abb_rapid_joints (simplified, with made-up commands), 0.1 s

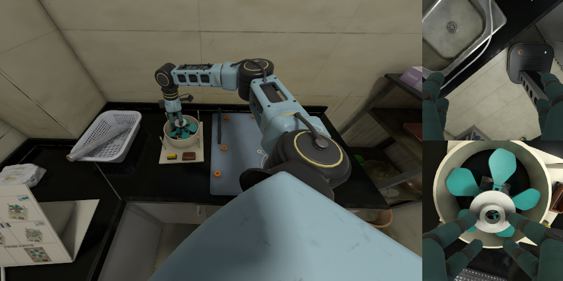R joints 90 50 -98 75 94 -79 -129, 561 -312 124, 3 6 -100, -89 45 0, 36, tips 19 -26 131, 19 26 131, -19 21 130, -19 -21 130. L joints 91 114 -54 136 -62 115 -62, 231 392 330, 0 0 -100, 0 -100 0, 112, tips 19 66 131, 19 -66 131, -19 -66 131, -19 66 131. Torso joints 670. Base. Head -48 51. Camera 103 -56 599, 42 -46 -78, -74 -67 0
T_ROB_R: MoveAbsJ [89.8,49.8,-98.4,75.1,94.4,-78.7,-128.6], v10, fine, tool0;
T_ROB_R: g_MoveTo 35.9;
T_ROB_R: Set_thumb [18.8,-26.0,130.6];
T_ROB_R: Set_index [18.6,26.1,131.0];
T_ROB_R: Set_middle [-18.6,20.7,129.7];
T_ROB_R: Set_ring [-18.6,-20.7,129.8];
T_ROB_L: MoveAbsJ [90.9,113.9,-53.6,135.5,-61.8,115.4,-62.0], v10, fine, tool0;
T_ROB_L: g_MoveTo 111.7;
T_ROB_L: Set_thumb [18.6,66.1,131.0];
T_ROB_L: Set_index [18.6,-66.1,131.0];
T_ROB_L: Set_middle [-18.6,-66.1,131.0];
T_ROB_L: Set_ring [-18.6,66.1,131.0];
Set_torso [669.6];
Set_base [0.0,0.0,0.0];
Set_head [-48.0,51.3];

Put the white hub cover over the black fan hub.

T_ROB_R: MoveAbsJ [89.6,49.8,-98.5,75.1,94.3,-78.5,-128.5], v10, fine, tool0;
T_ROB_R: g_MoveTo 21.0;
T_ROB_R: Set_thumb [18.9,-22.7,129.8];
T_ROB_R: Set_index [18.6,20.3,129.2];
T_ROB_R: Set_middle [-18.6,21.1,129.8];
T_ROB_R: Set_ring [-18.6,-21.1,129.9];
